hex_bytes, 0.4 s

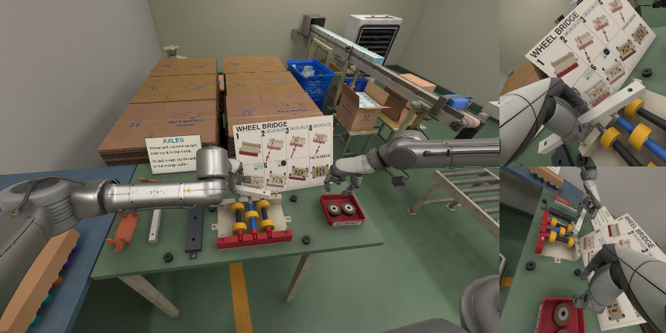R 287 513 421, 0 100 0, -92 0 40, 19, tips 15 26 134, 16 76 135, 7 47 80, -10 43 71. L -51 535 457, 0 100 -1, -22 -1 -98, 15, tips 16 -35 134, 27 -65 135, 7 -66 135, -11 -47 60. Base. Camera 664, 0 69 72, 100 0 0

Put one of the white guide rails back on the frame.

7FD7FC801800800800D0A800800800800800800800800800800800800A1B74388A8097F1453FFD800800800800800800800800800800800800800800800
